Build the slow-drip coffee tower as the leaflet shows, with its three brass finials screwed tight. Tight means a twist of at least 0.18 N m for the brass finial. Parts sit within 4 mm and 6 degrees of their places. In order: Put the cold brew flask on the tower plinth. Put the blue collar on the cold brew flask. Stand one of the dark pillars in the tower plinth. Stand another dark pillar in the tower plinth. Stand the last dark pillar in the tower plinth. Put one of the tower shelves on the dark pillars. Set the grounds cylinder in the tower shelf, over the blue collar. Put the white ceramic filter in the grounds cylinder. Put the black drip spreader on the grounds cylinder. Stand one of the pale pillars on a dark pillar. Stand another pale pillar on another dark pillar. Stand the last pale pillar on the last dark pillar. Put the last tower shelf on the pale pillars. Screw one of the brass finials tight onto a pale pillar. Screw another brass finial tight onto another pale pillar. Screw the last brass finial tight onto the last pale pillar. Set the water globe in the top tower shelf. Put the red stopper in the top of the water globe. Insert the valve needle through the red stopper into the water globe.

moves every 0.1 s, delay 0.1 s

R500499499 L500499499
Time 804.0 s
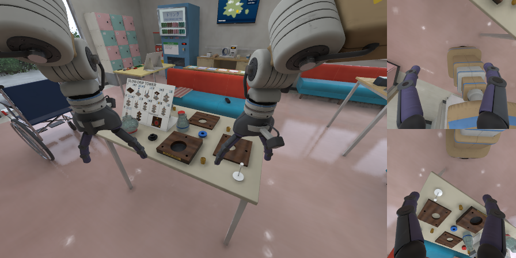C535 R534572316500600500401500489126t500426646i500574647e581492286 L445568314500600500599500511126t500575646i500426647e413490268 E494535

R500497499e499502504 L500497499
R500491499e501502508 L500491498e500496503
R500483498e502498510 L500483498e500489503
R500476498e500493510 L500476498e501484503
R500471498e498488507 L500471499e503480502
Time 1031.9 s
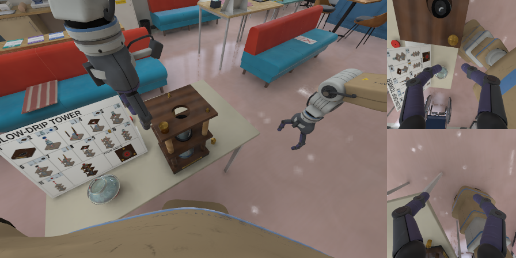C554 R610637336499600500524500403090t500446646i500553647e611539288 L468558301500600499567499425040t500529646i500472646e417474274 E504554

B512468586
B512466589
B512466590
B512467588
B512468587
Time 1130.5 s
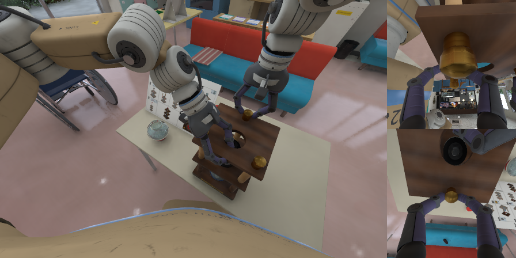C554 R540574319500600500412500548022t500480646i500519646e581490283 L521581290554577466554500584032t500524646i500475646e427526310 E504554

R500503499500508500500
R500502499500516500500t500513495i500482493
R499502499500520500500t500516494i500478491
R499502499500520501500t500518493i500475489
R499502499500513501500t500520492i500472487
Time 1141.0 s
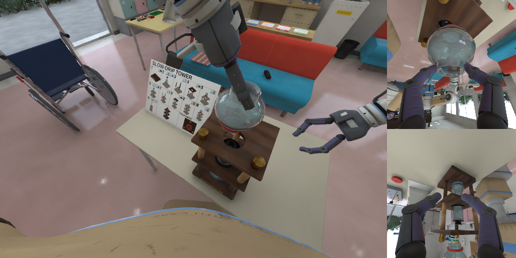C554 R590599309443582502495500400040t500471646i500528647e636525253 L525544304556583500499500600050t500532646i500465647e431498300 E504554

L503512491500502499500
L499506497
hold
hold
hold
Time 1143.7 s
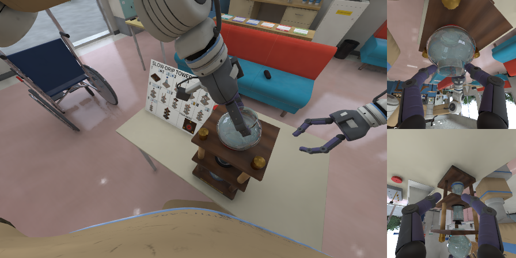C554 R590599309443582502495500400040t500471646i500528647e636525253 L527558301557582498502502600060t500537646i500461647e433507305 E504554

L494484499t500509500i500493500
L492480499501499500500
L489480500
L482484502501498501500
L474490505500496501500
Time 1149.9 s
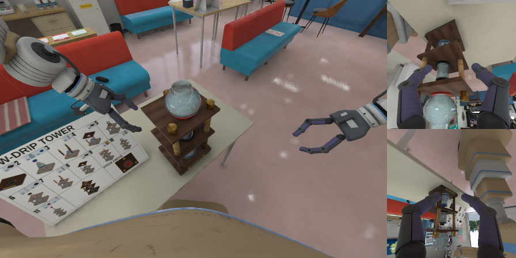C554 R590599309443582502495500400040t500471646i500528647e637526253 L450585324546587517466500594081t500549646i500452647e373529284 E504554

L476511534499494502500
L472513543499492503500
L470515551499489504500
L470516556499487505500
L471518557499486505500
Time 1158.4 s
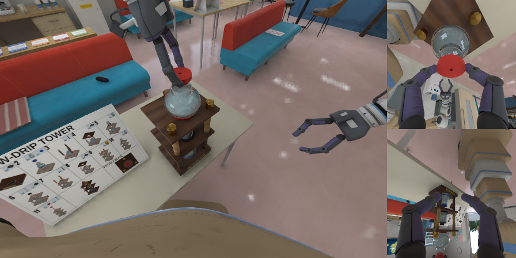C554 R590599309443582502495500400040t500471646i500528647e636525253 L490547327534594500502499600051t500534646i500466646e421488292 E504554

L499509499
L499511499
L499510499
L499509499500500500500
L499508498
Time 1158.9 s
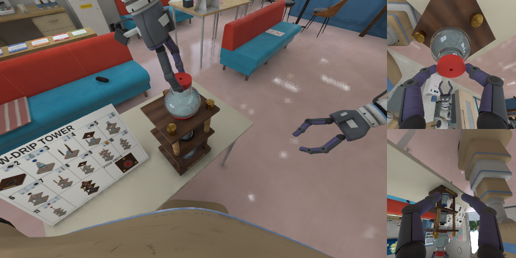C554 R590599309443582502495500400040t500471646i500528647e636525253 L490551327533594500502500600051t500534646i500466646e421490294 E504554

L498505498
hold
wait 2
L499499499t500487497i500519496
Lt500501500i500501500
L498498499t500502500i500498500
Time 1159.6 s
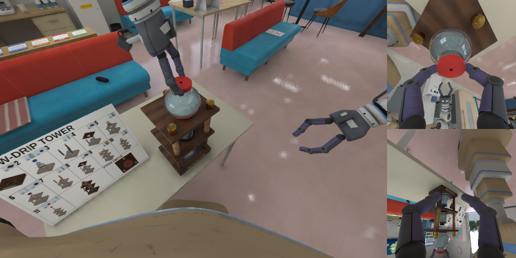C554 R590599309443582502495500400040t500471646i500528647e636525253 L490554327533594500502500600052t500534646i500465646e420491295 E504554

Lt500504500i500496500
Lt500510500i500490500
L499498498t500511500i500490500
L498491498t500507500i500494500
L495484498t500502500
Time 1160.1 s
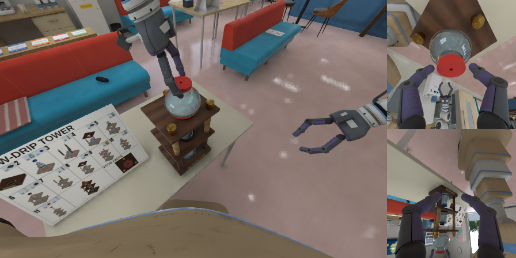C554 R590599309443582502495500400040t500471646i500528647e636525253 L490553327533594500502500600073t500545646i500455647e420491294 E504554

L487484499500499500500
L478488501499498499500
L463497503499496499500
L450506504500495498500
L441513505500493498500e450513492
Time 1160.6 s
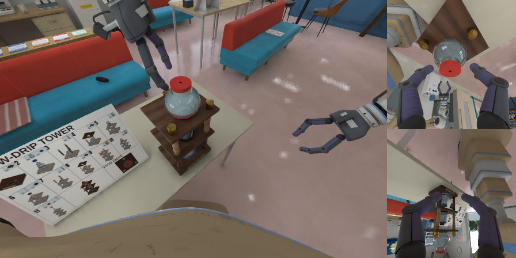C554 R590599309443582502495500400040t500471646i500528647e636525253 L479548328534594501498500600075t500546646i500455647e414489292 E504554

L436517506500492497500e450516488
L434520507500492497500
L435521507500492498500
L435521507501492498500
L436520508501491498500
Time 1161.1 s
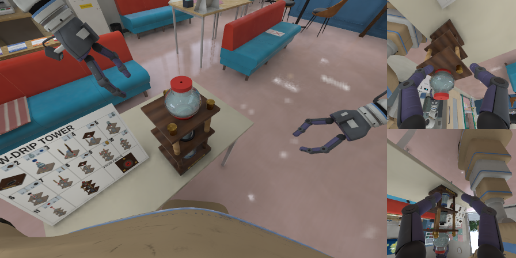C554 R590598309443582502495500400040t500471646i500528647e637525253 L447558332539592506484500599075t500546646i500455647e388498285 E504554

L435521508501491497500
L434521509501491497500e475519482
L434522509501490497500e480517484
L435521510501489498500
L437521509501489498500
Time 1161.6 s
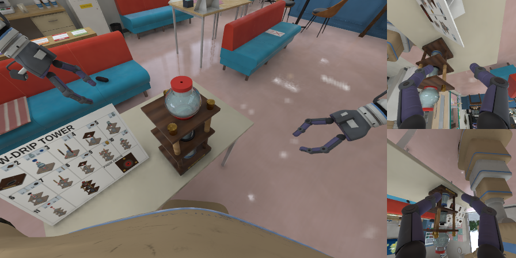C554 R590598309443582502495500400040t500471646i500528647e637525253 L414570337544589514468501595075t500546646i500455647e372510274 E504554

L436523509502489498500
L438526507502489498500
L440530503502488498500
L447536497503487497500
L454543492503487497500
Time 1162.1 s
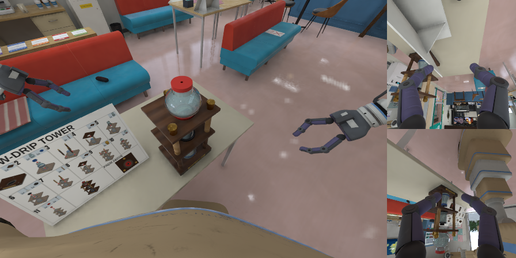C554 R590598309443582502495500400040t500471646i500528647e637525253 L382584341545586525450501587075t500546646i500455647e366519271 E504554

L460549486503487498500
L466551483503487498500
L474547485503489498500
L484538489502492499500
L493528495502495500500
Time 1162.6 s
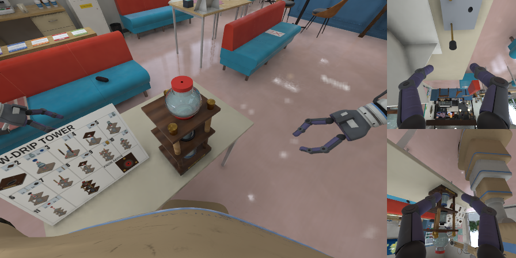C554 R590598309443582502495500400040t500471646i500528647e637525253 L364609335543582537433501575075t500546646i500455647e360533261 E504554

L500519499
L502509500501499500500
hold
hold
hold
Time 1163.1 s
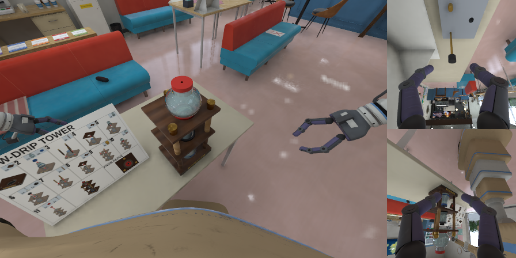C554 R590598309443582502495500400040t500471646i500528647e637525253 L363617334542582539431500572075t500546646i500455647e359536259 E504554

hold
hold
L503497500
hold
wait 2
L503507503t500493500i500507500
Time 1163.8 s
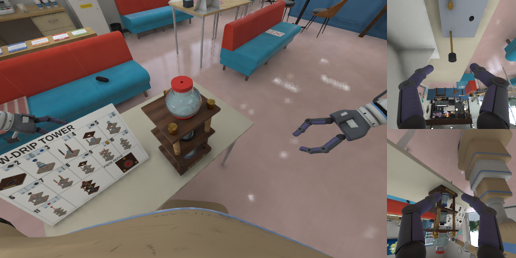C554 R590598309443582502495500400040t500471646i500528647e637525253 L363616334542582539431500572075t500546646i500455647e359536259 E504554

L505516506t500488500i500512500
L506519506t500488500i500512500
L504514503t500489500i500511500
L503507501t500494499i500509499
Lt500496500i500504500
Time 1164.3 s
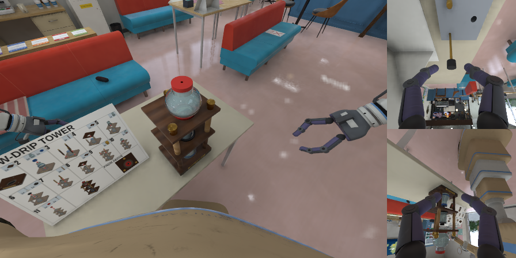C554 R590598309443582502495500400040t500471646i500528647e637525253 L365623337542582539431501573049t500533646i500467647e361538263 E504554

L501499499t500493499i500509498
Lt500487497i500519495
Lt500496500i500504500
Lt500498501i500501502
Lt500500502i500499503
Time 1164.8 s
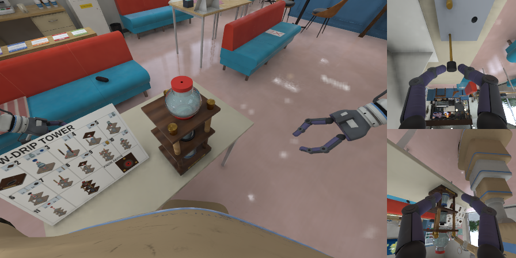C554 R590598309443582502495500400040t500471646i500528647e637525253 L366624337542582539431500572021t500520644i500483644e361539263 E504554

Lt500497501
Lt500496500i500504500
Lt500495500i500505500
L500498499t500495500i500505500
Lt500501500i500501500
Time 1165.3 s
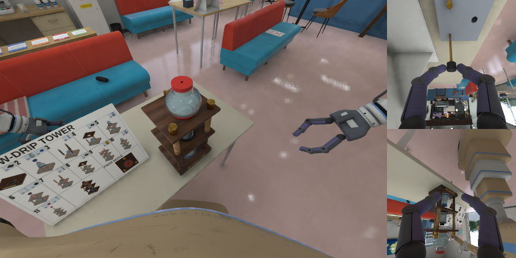C554 R590598309443582502495500400040t500471646i500528647e637525253 L366624337542582539431500572019t500518646i500483647e361539263 E504554

Lt500493497i500512495
Lt500484493i500524488
Lt500478489i500531483
hold
Lt500479490
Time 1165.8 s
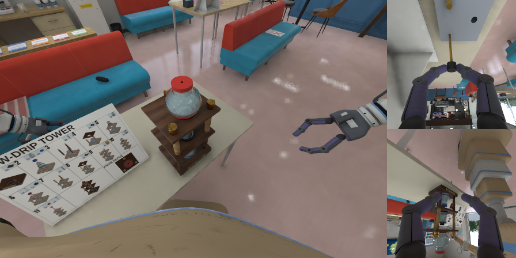C554 R590598309443582502495500400040t500471646i500528647e637525253 L365624337542582539431500572014t500516645i500486646e361538263 E504554

Li500530484
hold
L501497499
L501490499
L500482499
L500478499
L501476499
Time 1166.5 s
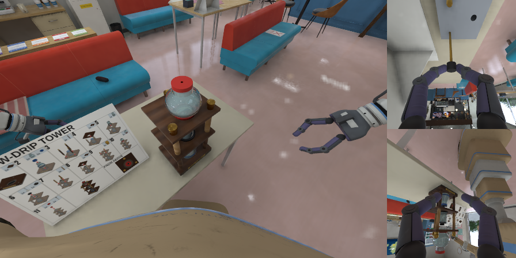C554 R590598309443582502495500400040t500471646i500528647e637525253 L365621337542582540431500572013t500515645i500485646e360537262 E504554

L505473501
L511467503500501500500
L520458506500503500500
L529448509499505500500
L535442511499505500500
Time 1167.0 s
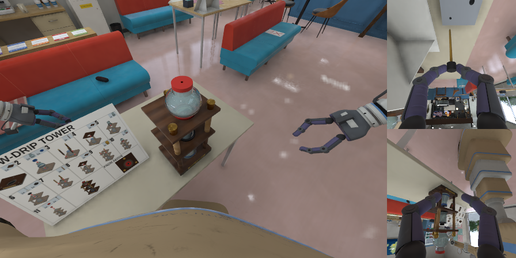C554 R590598309443582502495500400040t500471646i500528647e637525253 L369606338542582540432500573013t500515645i500486646e360534259 E504554

L538440511500506500500
L539440511500506500500
L541440511499506500500
L543441511499507500500e518466524
L544442509499507500500e521460520
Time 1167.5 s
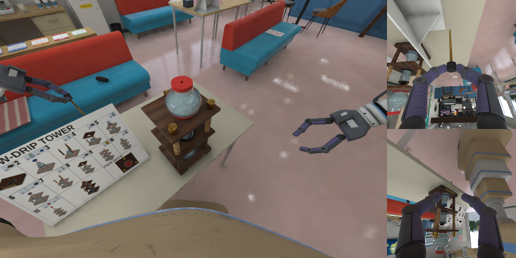C554 R590598309443582502495500400040t500471646i500528647e637525253 L388577344545582535439499579013t500515645i500486646e363524266 E504554

L546443506500507499500e522459516
L547448502500506499500e523463513
L552453497500506500500e522467510
L556458492500507500500e522470507
L558463489500507499500e520476506
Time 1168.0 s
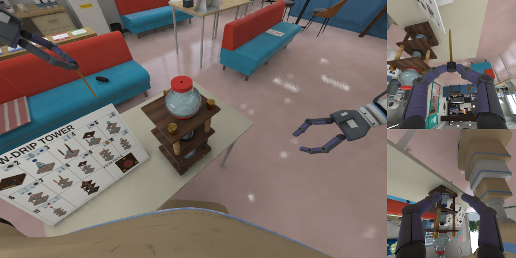C554 R590598309443582502495500400040t500471646i500528647e637525253 L412550347548583530448500585013t500515645i500486646e373505272 E504554

L560465486500507499500
L561467485500507499500
L560468484500507499500
L561469483500507499500
L561469482500507499500
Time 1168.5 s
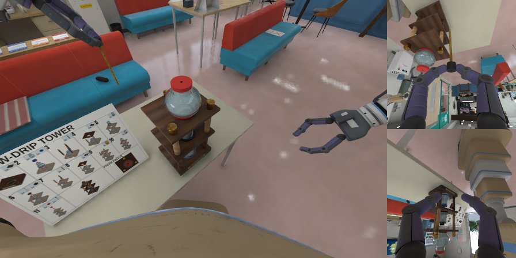C554 R590598309443582502495500400040t500471646i500528647e637525253 L443532341551583524459500591013t500515645i500486646e384493276 E504554

L560470482500507499500
L559470482500507499500
L558472482500507499500e540480503
L554477482500506499500
L544484484500505499500
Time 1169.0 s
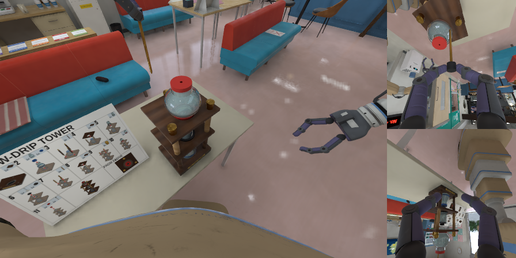C554 R590598309443582502495500400040t500471646i500528647e636525253 L474517332554583517470500595013t500515645i500486646e403482279 E504554

L534492488500504498500
L518502494
L507508497500502499500
L501507498
hold
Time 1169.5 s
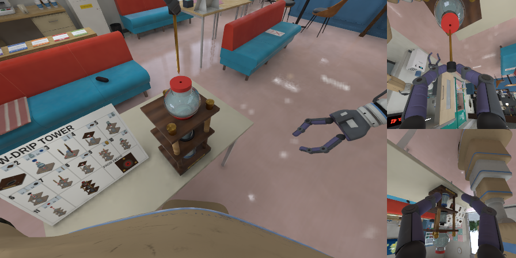C554 R590598309443582502495500400040t500471646i500528647e636525253 L490515327555582513476500597013t500515645i500486646e412480282 E504554

hold
hold
hold
hold
L497499498
L496500498
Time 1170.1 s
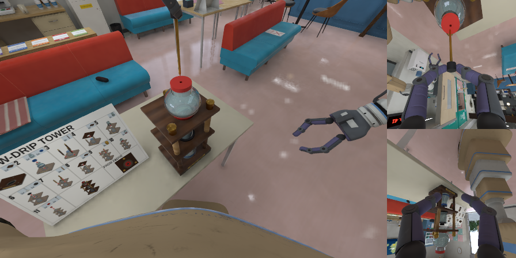C554 R590598309443582502495500400040t500471646i500528647e636525253 L490516327555582513476500597013t500515645i500486646e412481282 E504554

hold
hold
hold
L499504498501500499500
L499509498502500498500
L498510498
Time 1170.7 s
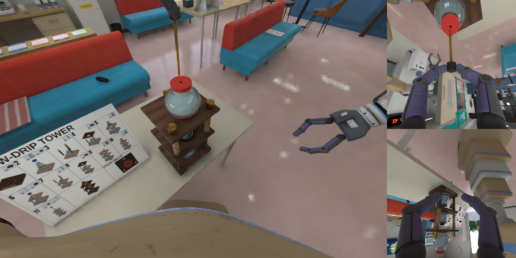C554 R590598309443582502495500400040t500471646i500528647e636525253 L490517327556582514476500597013t500515645i500486646e410481283 E504554

L498509498501500499500
L499508498
L500507499
L499504499
hold
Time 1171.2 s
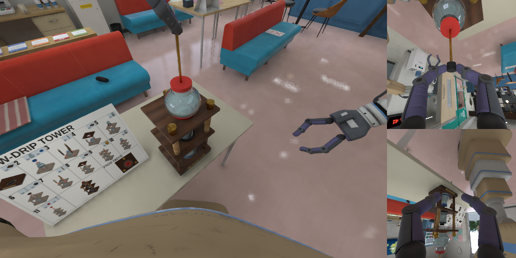C554 R590598309443582502495500400040t500471646i500528647e636525253 L490522327557581515476499597013t500515645i500486646e406485285 E504554

hold
hold
L499509498
L499519499
L498524499
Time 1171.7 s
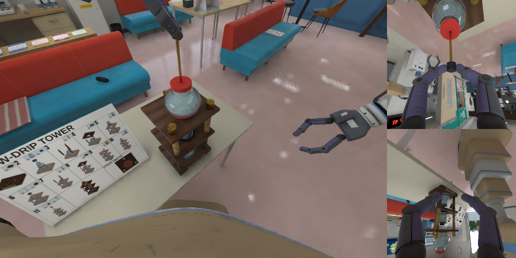C554 R590598309443582502495500400040t500471646i500528647e636525253 L490525327557581515476499597013t500515645i500486646e405486286 E504554

L498524499
L498524498
L499525498
L499525498
L499524498
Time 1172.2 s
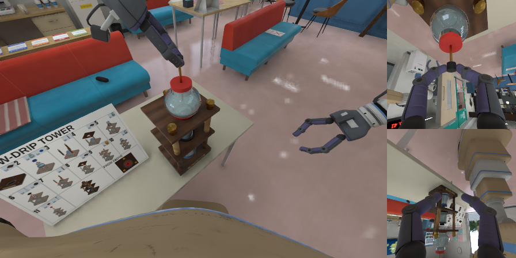C554 R590598309443582502495500400040t500471646i500528647e636525253 L490539327557581515476499597013t500515645i500486646e401493290 E504554

L498523499
L498520499
L499515498e499505503
L499510498
L499505498
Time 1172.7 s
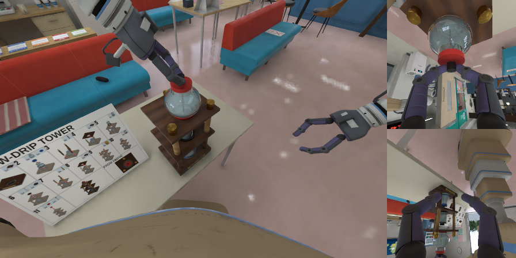C554 R590598309443582502495500400040t500471646i500528647e637525253 L490549326557581515476499597013t500515645i500486646e399499293 E504554

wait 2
L499500499t500484493i500523489
Lt500494498i500508497
Lt500501500i500499500
L498498498t500503500i500497500
L496492498t500505500i500495500
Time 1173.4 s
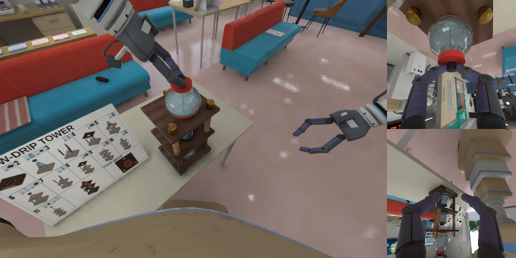C554 R590599309443582502495500400040t500471646i500528647e636525253 L490550326557581515476499597015t500517645i500485646e399499293 E504554

L494485498t500509500i500490500
L491480497i500491501
L487481496499500500500t500505501i500494501
L480488497
L472498497
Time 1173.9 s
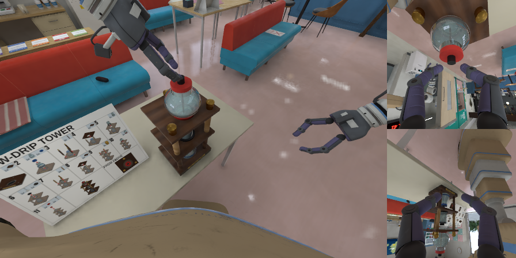C554 R590598309443582502495500400040t500471646i500528647e636525253 L487543326557581515476499597035t500526646i500475646e397496290 E504554

L462512496
L454524496
L450533496500499501500
L448538495
L449539495499500501500e467527478
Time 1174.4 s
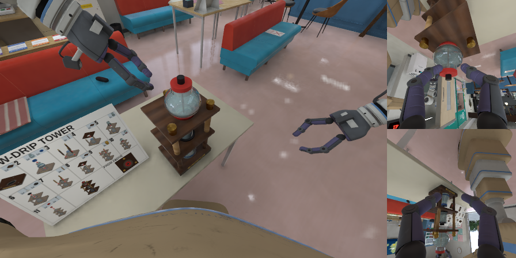C554 R590598309443582502495500400040t500471646i500528647e637525253 L467551324557581515475499597036t500527646i500474647e381505284 E504554

L448541495
L449540496
L450540496
L455536496500499501500
L462531496
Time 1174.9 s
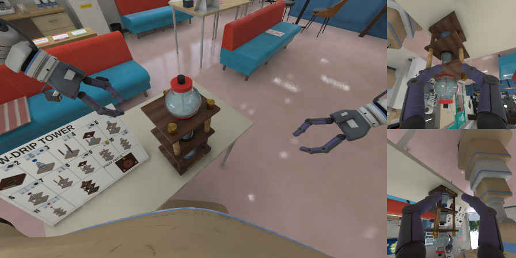C554 R590598309443582502495500400040t500471646i500528647e637525253 L442572323557581514476500597036t500527646i500474647e366520271 E504554

L473522497
L482514498
L491506498500500501500
hold
hold
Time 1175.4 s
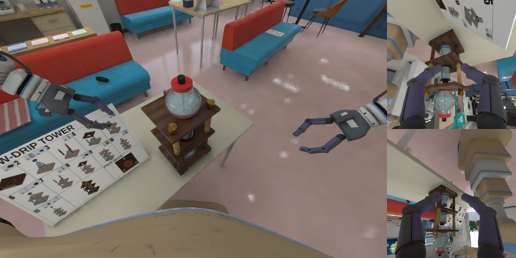C554 R590598309443582502495500400040t500471646i500528647e637525253 L428583322556581514475500597036t500527646i500474647e361527264 E504554

hold
hold
hold
L501498499
hold
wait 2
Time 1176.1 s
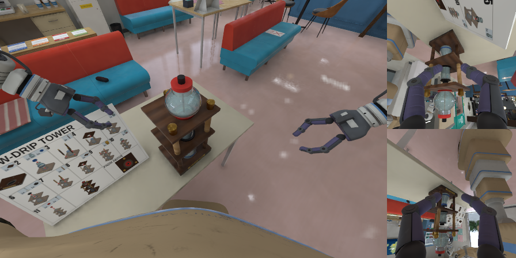C554 R590598309443582502495500400040t500471646i500528647e637525253 L429583322556582515475500597036t500527646i500474647e361527264 E504554

L500499499
hold
hold
hold
hold
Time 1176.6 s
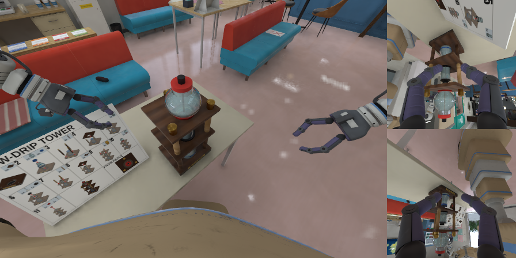C554 R590598309443582502495500400040t500471646i500528647e637525253 L429583322556582515475500597036t500527646i500474647e361527264 E504554

hold
hold
hold
hold
hold
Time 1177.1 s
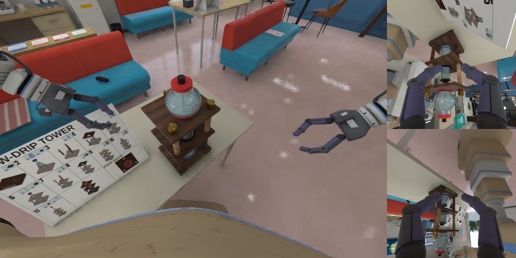C554 R590598309443582502495500400040t500471646i500528647e637525253 L429583322556582514475500597036t500527646i500474647e361527264 E504554

done
